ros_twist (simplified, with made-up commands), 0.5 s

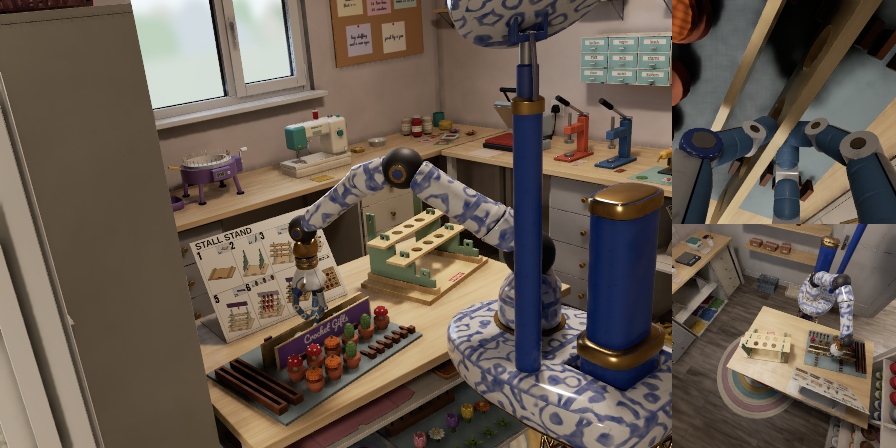R 523 314 876, 0 1 -100, 99 16 0, 4, tips 0 -14 147, 8 6 144, -4 6 146. Base. Camera -789 1047 1661, 79 -51 -33, -57 -82 -10

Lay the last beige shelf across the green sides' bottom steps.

twist: {linear: {x: 0.015, y: -0.049, z: 0.117}, angular: {x: 0.12, y: -0.01, z: -0.16}}
gripper: {position: 0.024}
thumb: {thumb_x: 0.000, thumb_y: 0.014, thumb_z: -0.013}
index: {index_x: -0.014, index_y: -0.008, index_z: -0.017}
middle: {middle_x: 0.011, middle_y: -0.009, middle_z: -0.018}
cmd_vel: {linear: {x: 0.000, y: 0.000}, angular: {z: 0.000}}
